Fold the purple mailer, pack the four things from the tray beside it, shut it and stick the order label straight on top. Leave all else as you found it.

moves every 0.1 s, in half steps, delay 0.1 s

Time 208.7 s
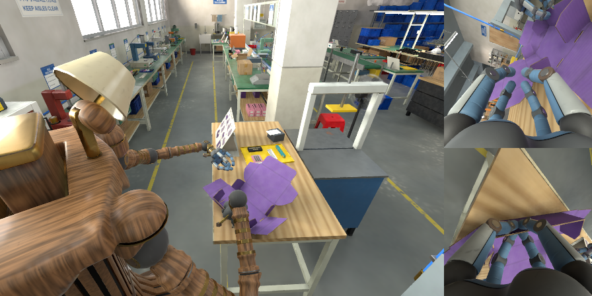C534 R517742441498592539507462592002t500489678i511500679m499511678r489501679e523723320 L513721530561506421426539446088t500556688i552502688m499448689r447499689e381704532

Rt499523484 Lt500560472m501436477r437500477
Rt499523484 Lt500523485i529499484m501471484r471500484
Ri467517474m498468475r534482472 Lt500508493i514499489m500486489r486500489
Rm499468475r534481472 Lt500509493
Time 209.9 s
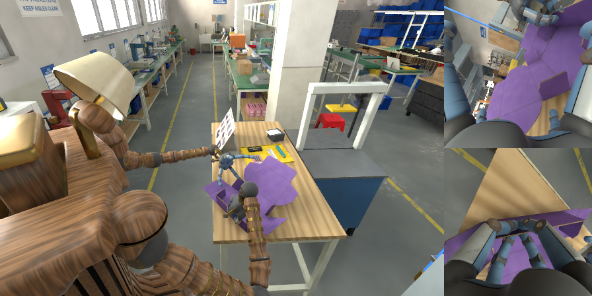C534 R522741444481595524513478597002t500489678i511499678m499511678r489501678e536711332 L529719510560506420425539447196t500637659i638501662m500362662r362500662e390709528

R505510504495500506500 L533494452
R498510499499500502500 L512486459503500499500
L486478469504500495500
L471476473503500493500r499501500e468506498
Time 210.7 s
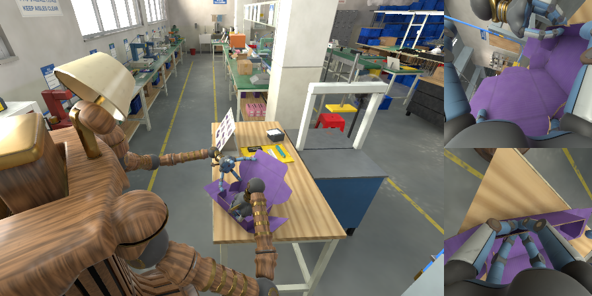C534 R523741445476595520514483597002t500489678i511499678m500511678r489501678e537710333 L526714495561507421428547448196t500637659i638501662m500362662r358499659e381714525

L454506457512502484500t500497502i497499501m500502501e458524476
L462514463513502482500t500496503i495499504m499505504r508502506
Rt500518488i472501480m500473481r529499480 L476520471513502482500t500495502i494500504m499506504r510502506
R500508500t500507496i489500494m500489494r512499494 L490516480507504490500t500498501
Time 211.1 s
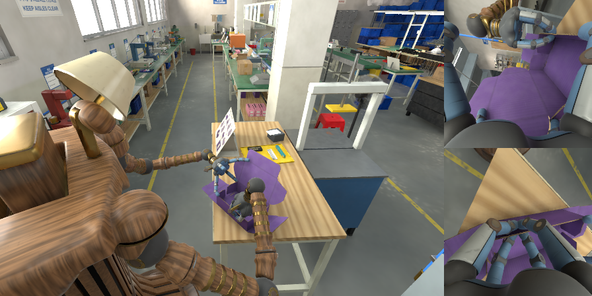C534 R523741445476595520514483598002t500489678i511499678m500511678r489501678e537710333 L518715490563507422435560453196t500634661i635500663m501365663r359498660e373718521

R500506500t500499500i501500500m500501500r499500500 L501518487504502495500
R499504502t500499500e506494501 Lt500505498
R499502502t500499499i501500499m500501499r499500499e512486499
R498500499t500499499i501501499m500501499r499500499e510488498
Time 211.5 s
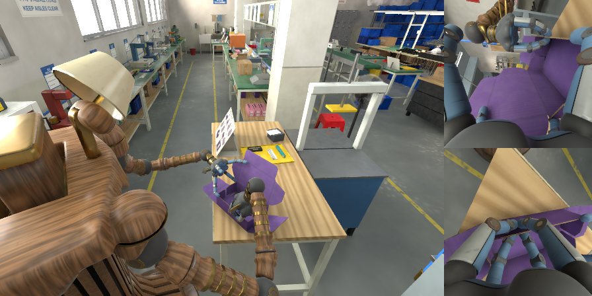C534 R523741445476595520514483598007t500487679i513498679m500513678r487502679e538709333 L516716489561509421435562456196t500626665i631500666m502369666r363497662e372718521

Rt500496500i505501500m500504500r495500500 Lt500506497
Rt500488500i512502500m500510500r489499500
R502492496t500482500i519502500m500515501r482499500
R509462491t500482501i519501501m500519501r481499501e521466497 L502510492502498490500r505503504
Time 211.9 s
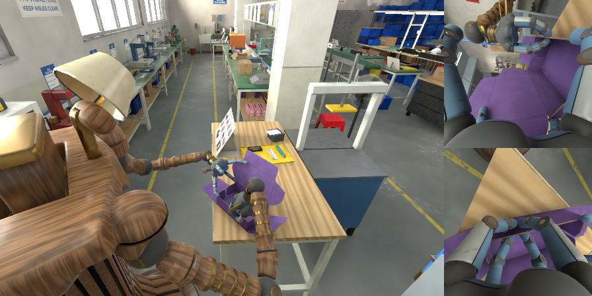C534 R523741445476595520514483598022t500478678i521499678m500519678r480501678e538708333 L516716488561509421435562456196t500625665i631500666m502370667r364497662e372719521

R518430484r486499501e534448494 Lt500508496i502500499m498497499r503503503
R516440485 Lt500509495i503500498m498496497r502503502
R506474492m500504500
Lt500507496i499500500m499499499r506503504
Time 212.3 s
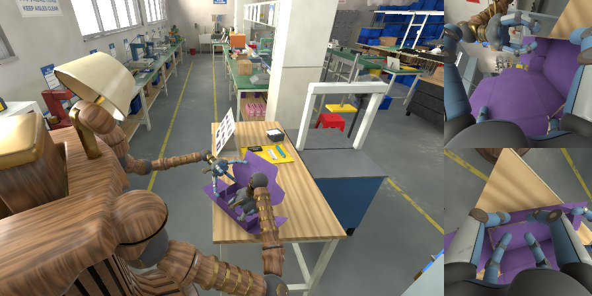C534 R526730443476595520514483597053t500463679i536500679m500535679r464500679e543700331 L516716488561509421435562456196t500626665i633500665m501370667r361497661e372719521

Li499500501m499498499
hold
Lt500507496i501500499m499497498r505503503
Lt500507497i500499500m499498499r506503504
R501502498 Lt500506497i499500500m499499499
Lm499498499
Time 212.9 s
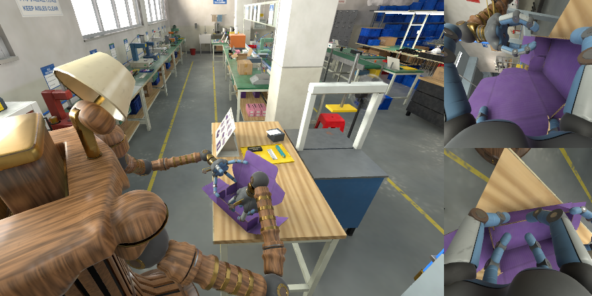C534 R526731443476595520514483598054t500463679i537500679m500537679r463500679e543700331 L516716488561509421435562456196t500626665i633500665m502370667r362497662e372719521

Lt500507496i501500500r504503503
Lt500508496i502500499m498496498r503503503
Li502500498r503503502
R504496491501506503500e503492488 Lt500507497i499500501m499498499r506503504
R516484474502518510500e508478458 Lt500506497
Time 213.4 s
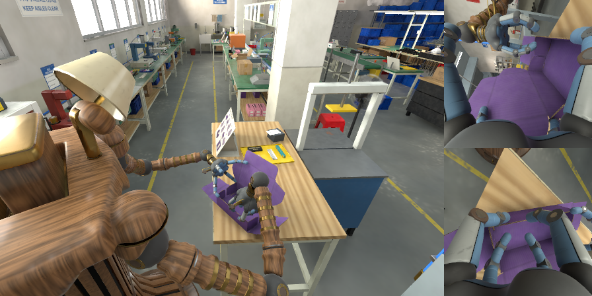C534 R526731443475595520515483597054t500463679i537500679m500537679r463500679e543700330 L516716488561508421435562456196t500627665i634500664m501369666r361497661e372719521

R527476460504528515500e502486439 Li499500501
R531474452505532518500e486508439
R530474454505532518500e479520444
R530472454505532518500e477520450
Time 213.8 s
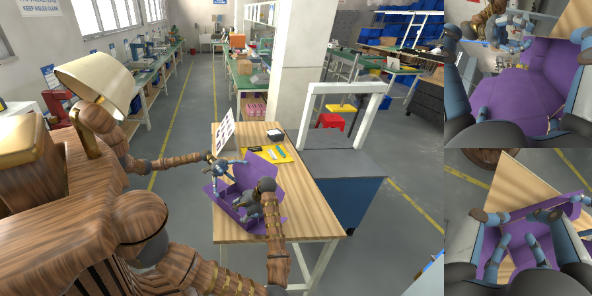C534 R530726436471592527533483593054t500463679i537500679m500537679r463500679e542699320 L516716488561508421435562456196t500626665i633500665m502369667r362497661e372719521

R529474456504530520500e476518452
R529474456504530520500
R531474457503532517500 Lt500507496
R529476456503532517500
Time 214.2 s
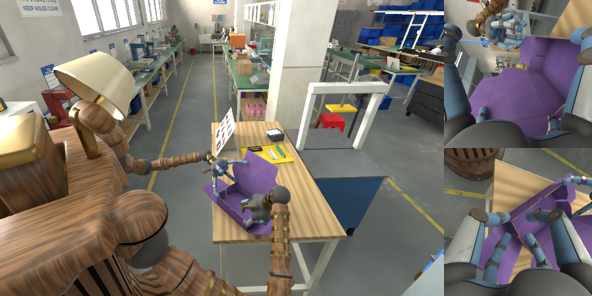C534 R538720426466585540559487579054t500463679i537500679m500537679r463500679e535704306 L516716488561508421435562456196t500626665i633500665m502369667r362497661e372719521

R530480459503532517500 Lm498498498r505503503
R533486462503530517500
R537492467504528520500
R540498470502526525500 Li501500499m498497498
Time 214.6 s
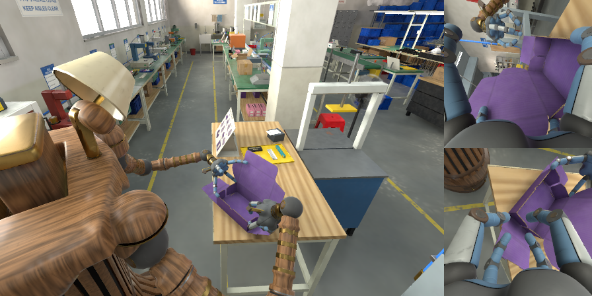C534 R544716418466580550578493563054t500463679i537500679m500537679r463500679e528709299 L516716488561509421435562456196t500627665i633500665m502370666r363496662e372719521

R543504474500522529500e492506490 Lt500507496i502500499m498496498r502504502
R548510478499520530500e496502494 Lt500508496
R549514481499518530500 Lt500508495i502500498m499495497r502503501
R548518482499518530500 Lt500507496i499500500m499498499r505503503
